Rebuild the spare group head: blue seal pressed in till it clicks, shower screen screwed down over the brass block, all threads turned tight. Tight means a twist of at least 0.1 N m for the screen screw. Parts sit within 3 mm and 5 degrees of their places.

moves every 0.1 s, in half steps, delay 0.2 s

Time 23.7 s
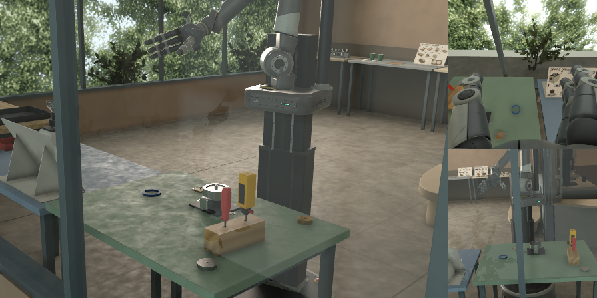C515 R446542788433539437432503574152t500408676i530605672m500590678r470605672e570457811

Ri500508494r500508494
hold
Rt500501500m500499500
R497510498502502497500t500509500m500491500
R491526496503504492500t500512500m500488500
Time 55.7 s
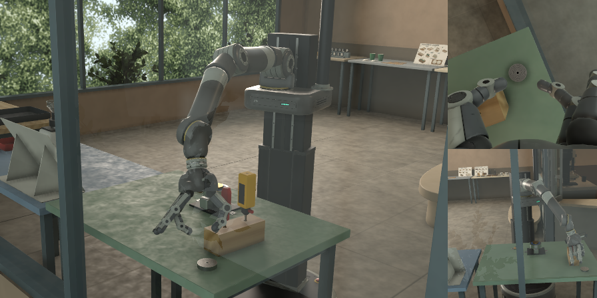C515 R486653610510591460405497470056t500459664i530624657m500539666r470622659e506544722

R506542492
R502530497
hold
hold
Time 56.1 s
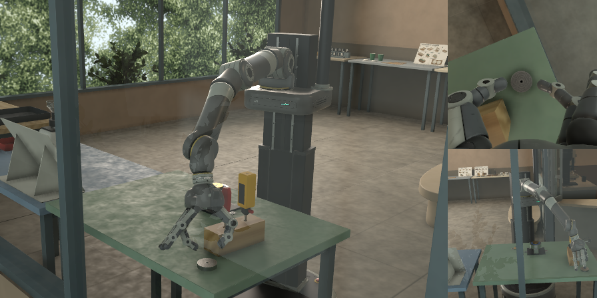C515 R489662606509591459405496470056t500459664i530624657m500539666r470622659e511556719

hold
hold
R497514500
R497528500
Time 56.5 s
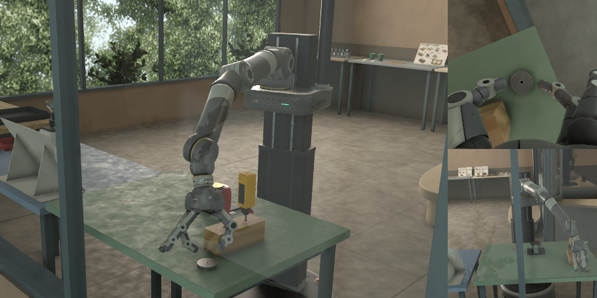C515 R490663606509591459405496470056t500459664i530624657m500539666r470622659e511558719

R498540499
R497542498
R499536502
R500524500
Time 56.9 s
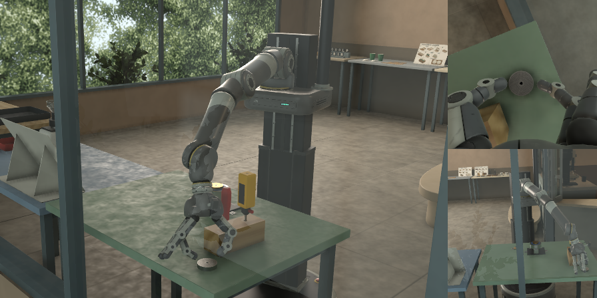C515 R489670606509591459405496470056t500459664i530624657m500539666r470622659e513565719

R500510500
R500504500
hold
R500500500500502500500
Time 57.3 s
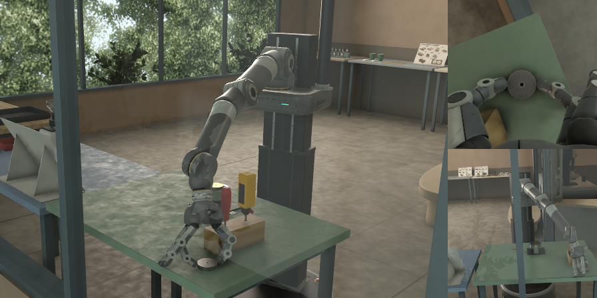C515 R489674606509591459405496470056t500459664i530624657m500539666r470622659e515573719

hold
R500500500
Rt500502498m500496494r500502498
Rt500505494m500495494
Rm500495495
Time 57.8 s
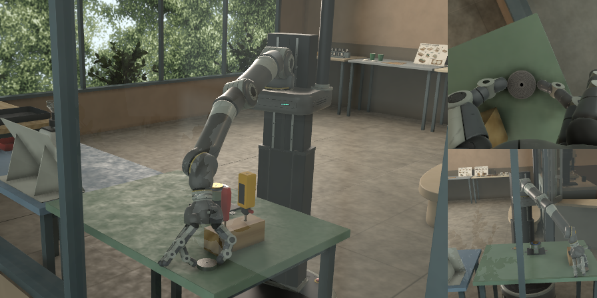C515 R489674606509591459404496471056t500459663i530624657m500539666r470622659e515573719

Rm500495498r500503497
Rt500502499
Rt500500502m500499500
Rt500499505i500499501m500497499r500503497
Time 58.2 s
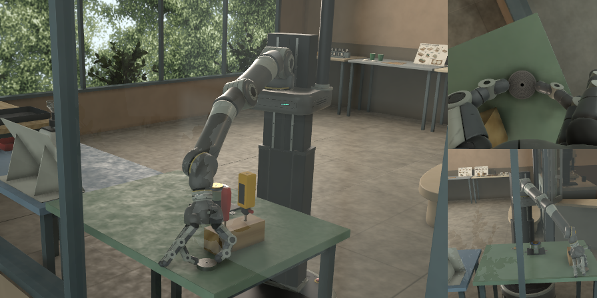C515 R489674606509591459405496471047t500463658i530624657m500534660r470621660e515573719

R500500500t500502503i500493506m500494497r500499500
Rt500504502m500492497r500495504
Rt500505500i500492506r500493505
R500504500t500506497i500492506m500491498r500494504
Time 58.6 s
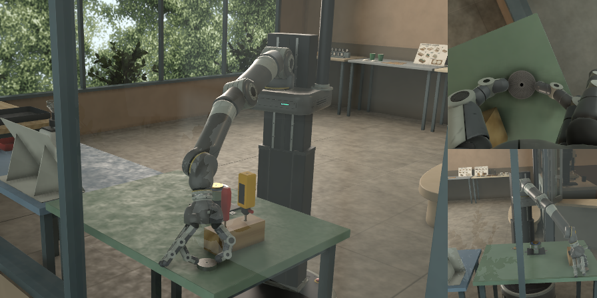C515 R489674606509591459405496471047t500462661i530623658m500533660r470619662e515573719

Ri500492506r500495503
Ri500492505r500497502
R504506501i500492505
Ri500492505r500498502
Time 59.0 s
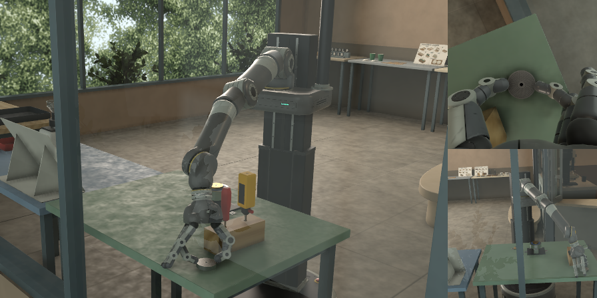C515 R488674606508591459405495471046t500463661i530614665m500533660r470611668e515573719

Ri500492505
Ri500492505
hold
R503504502
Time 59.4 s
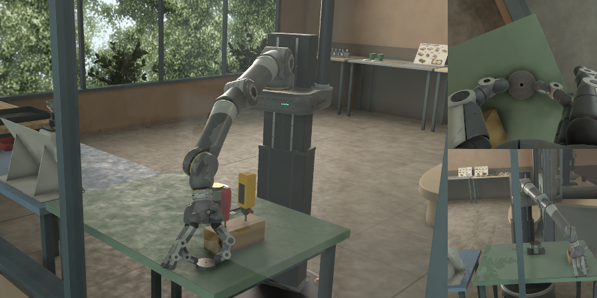C515 R488674606507591459404495471047t500463660i530604672m500533661r470612668e515573719

R503494502
R503480502
R502464501
R499454502
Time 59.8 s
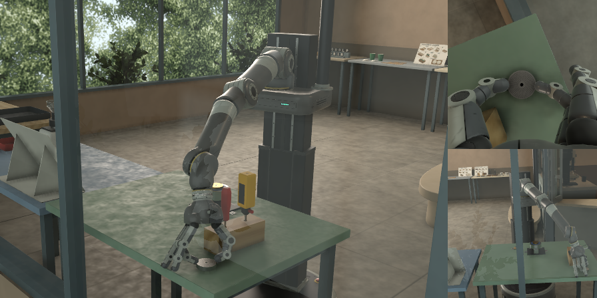C515 R489674606508591459405495471047t500463660i530598675m500533661r470612668e515571719

R499458502i500500499m500491497r500498501
R499472502
R500486500
Ri500497501r500497502
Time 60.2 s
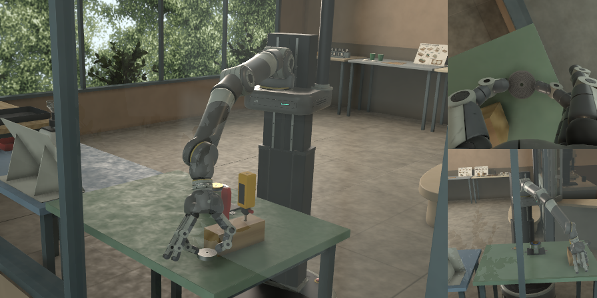C515 R489665606509591458405496471047t500463660i530598676m500533661r470608670e512560719

Rr500496502
hold
R500496500
R499480502r500497501
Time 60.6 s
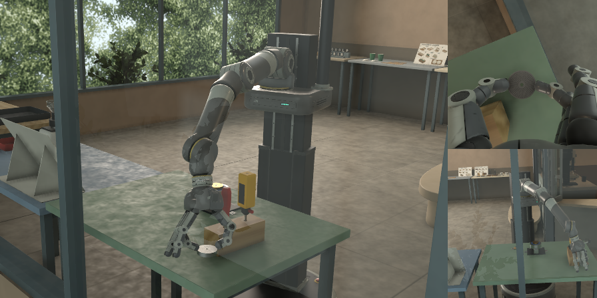C515 R489664606509591459405496471047t500463660i530595676m500533661r470604673e512559719

R496462505r500496502e481460508
R484444518e469438514
R468438533t500506497r500496502e466422522
R448448553e452426534
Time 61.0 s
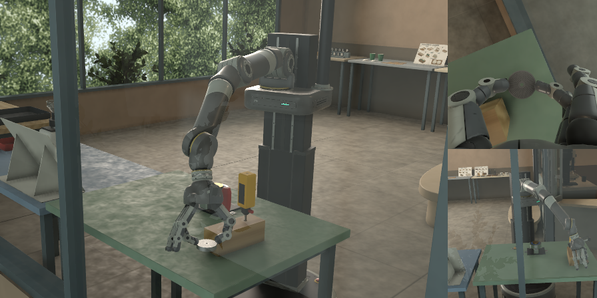C515 R488658607509591459405496471046t500463660i530595676m500533661r470600674e510554720

R436470569501498498500e444440548
R437486583
R450490590m500492498r500498501
R470494600
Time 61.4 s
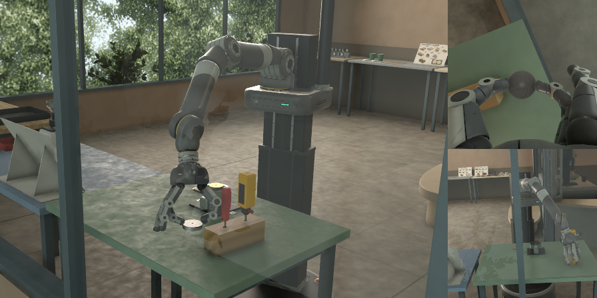C515 R476649619509591458405496470047t500463660i530595676m500533661r470597676e500538727

R486496605501498498500
R501498606
R512498607
R523498605
